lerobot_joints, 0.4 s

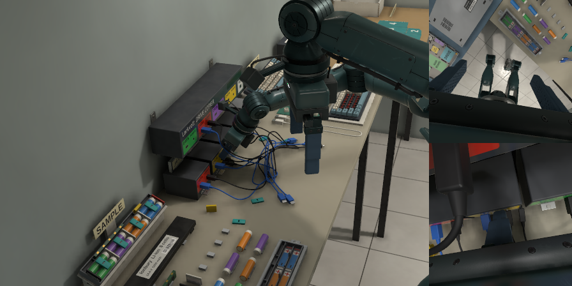R joints 72 70 -81 81 64 -57 47, 562 -520 62, 47 -22 -86, -46 -89 -3, 0. L joints 148 10 -126 59 -32 105 -142, 453 101 466, 0 0 -100, 0 -100 0, 110. Torso joints 327. Base. Camera 602 806 915, -1 -85 -52, -100 6 -7
{"right_j1.pos": 71.9, "right_j2.pos": 69.6, "right_j3.pos": -80.7, "right_j4.pos": 81.2, "right_j5.pos": 63.5, "right_j6.pos": -57.4, "right_j7.pos": 47.2, "right_grip.pos": 0, "left_j1.pos": 148.1, "left_j2.pos": 10.3, "left_j3.pos": -126.1, "left_j4.pos": 59.2, "left_j5.pos": -32.4, "left_j6.pos": 105.3, "left_j7.pos": -142.1, "left_grip.pos": 100, "t1.pos": 327.4, "forward.pos": 0.0, "left.pos": 0.0, "turn_left.pos": 0.0}

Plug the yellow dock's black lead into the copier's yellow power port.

{"right_j1.pos": 72.5, "right_j2.pos": 70.2, "right_j3.pos": -79.8, "right_j4.pos": 83.0, "right_j5.pos": 63.8, "right_j6.pos": -58.0, "right_j7.pos": 47.1, "right_grip.pos": 22, "left_j1.pos": 148.2, "left_j2.pos": 10.3, "left_j3.pos": -126.1, "left_j4.pos": 59.3, "left_j5.pos": -32.4, "left_j6.pos": 105.3, "left_j7.pos": -142.1, "left_grip.pos": 100, "t1.pos": 327.7, "forward.pos": 0.1, "left.pos": 0.1, "turn_left.pos": 0.1}
